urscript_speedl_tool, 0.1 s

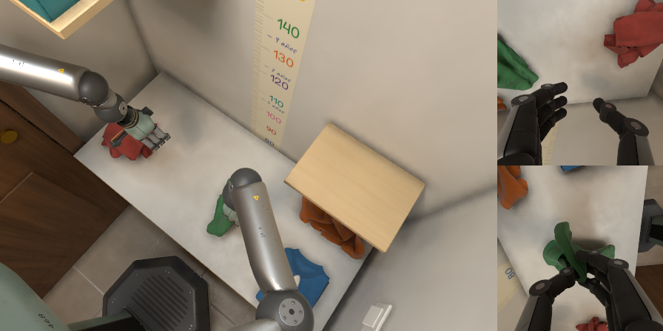R -17 985 219, 1 100 5, -66 5 -75, 0, tips 0 -5 143, 23 3 144, 0 12 147, -23 2 144. L -290 913 454, 20 96 18, -63 -1 77, 40, tips 0 29 145, 23 -28 147, 0 -28 146, -23 -28 147. Base. Camera 1176, 1 94 35, 100 -1 0

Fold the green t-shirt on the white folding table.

speedl(in_tool([-0.020, 0.013, -0.092, 0.08, -0.02, 0.69]), a=5) # right
rq_move(255) # right
set_thumb([0.000, 0.000, 0.000]) # right
set_index([0.000, 0.000, 0.000]) # right
set_middle([0.000, 0.000, 0.000]) # right
set_ring([0.000, 0.000, 0.000]) # right
speedl(in_tool([0.007, -0.020, -0.006, 0.00, -0.02, 0.32]), a=5) # left
rq_move(175) # left
set_thumb([0.000, 0.000, 0.000]) # left
set_index([0.000, 0.000, 0.000]) # left
set_middle([0.000, 0.000, 0.000]) # left
set_ring([0.000, 0.000, 0.000]) # left
set_base([0.000, 0.000, 0.00])
